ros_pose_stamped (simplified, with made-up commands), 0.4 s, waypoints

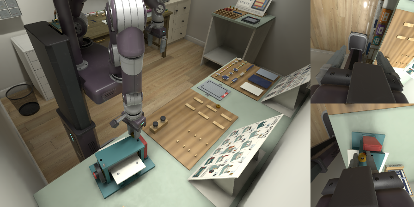R -35 -364 1006, 0 1 -100, 11 -99 -1, 25. L 412 -42 1148, 0 0 -100, 0 -100 0, 94. Base. Camera -350 -769 1679, 53 49 -69, 71 -70 5
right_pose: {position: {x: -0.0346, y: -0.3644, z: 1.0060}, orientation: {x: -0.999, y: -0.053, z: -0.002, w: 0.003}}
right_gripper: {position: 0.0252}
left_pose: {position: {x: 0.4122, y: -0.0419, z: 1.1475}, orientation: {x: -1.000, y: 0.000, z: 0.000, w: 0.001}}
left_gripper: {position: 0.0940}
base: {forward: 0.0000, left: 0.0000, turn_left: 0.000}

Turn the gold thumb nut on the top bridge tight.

right_pose: {position: {x: -0.0353, y: -0.3644, z: 1.0065}, orientation: {x: -0.941, y: 0.339, z: -0.003, w: 0.002}}
right_gripper: {position: 0.0002}
left_pose: {position: {x: 0.4117, y: -0.0422, z: 1.1477}, orientation: {x: -1.000, y: 0.000, z: 0.000, w: 0.001}}
base: {forward: 0.0006, left: 0.0000, turn_left: 0.001}
